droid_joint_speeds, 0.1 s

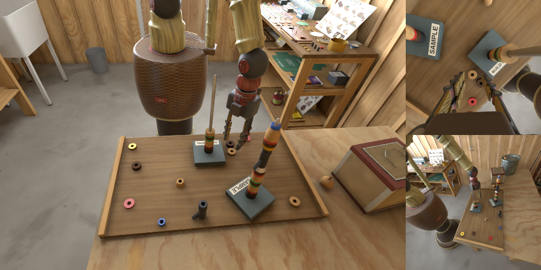R joints -42 37 6 108 -8 28 78, 460 365 87, 5 -4 -100, -47 -88 2, 46. Torso joints 267. Camera 1018 332 622, -72 -10 -69, -18 98 4

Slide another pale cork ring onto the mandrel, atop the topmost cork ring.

[0.00, 0.06, 0.02, -0.04, -0.01, -0.04, 0.02, 0.65, 0.000]
